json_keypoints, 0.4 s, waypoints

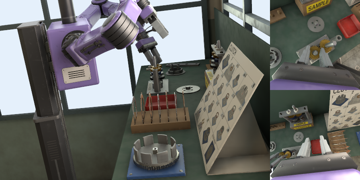R 403 -214 1125, 52 -14 -85, -26 -97 0, 34. L 423 87 944, 30 -44 -85, -82 -57 0, 34. Base. Camera 84 -1526 1341, 13 94 -30, 98 -17 -13
{"right": {"points": [341.4, -197.7, 1226.0, 410.5, -188.2, 1124.6, 396.3, -240.3, 1124.5]}, "left": {"points": [386.9, 139.9, 1045.9, 400.9, 71.8, 944.4, 445.3, 102.8, 944.2]}, "base": [0.0, 0.0, 0.000]}

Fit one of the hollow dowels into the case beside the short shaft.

{"right": {"points": [341.9, -197.8, 1226.0, 410.9, -188.2, 1124.6, 396.8, -240.3, 1124.4]}, "left": {"points": [404.6, 140.2, 1123.3, 427.7, 74.8, 1021.7, 467.7, 111.3, 1021.7]}, "base": [0.0, 0.0, 0.001]}
